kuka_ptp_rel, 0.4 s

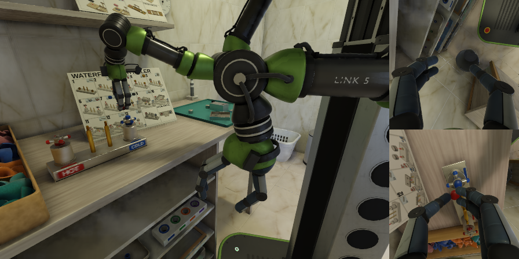R joints -25 22 93 -35 -95 -125, 587 -50 161, -1 0 -100, -77 64 1, 8, tips 0 -14 145, 12 11 146, -12 11 147. L joints 0 -44 136 0 -110 0, 210 221 52, 38 0 -93, -93 0 -38, 60, tips 0 39 145, 12 -38 146, -12 -38 146. Torso joints 688. Base. Camera 193 521 314, 21 -91 -36, -98 -22 -2

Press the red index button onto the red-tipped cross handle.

R: PTP_REL {A1 -4.99, A2 12.36, A3 -17.23, A4 4.36, A5 9.66, A6 -6.06}
R: GRIP(0.0)
L: PTP_REL {A1 -0.03, A2 -0.05, A3 0.03, A4 0.01, A5 0.04, A6 0.03}
L: GRIP(60.5)
